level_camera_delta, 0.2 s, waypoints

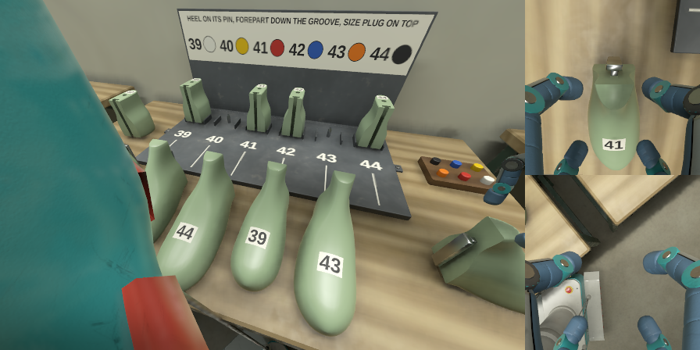R 443 86 -142, 25 95 19, -14 23 -96, 65, tips 0 -40 123, 39 0 123, 0 39 123, -39 0 123. L 297 176 113, -13 99 3, -50 -10 86, 64, tips 0 39 123, 38 0 123, 0 -39 123, -38 0 123. Base. Head 51 43. Camera 311, 0 68 73, 100 0 0

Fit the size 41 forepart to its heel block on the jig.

R500500500500500500501t500500500i500500500m500500500r500500500 L503513501500500500495t500495500i496500500m500504501r504500501 B500500500
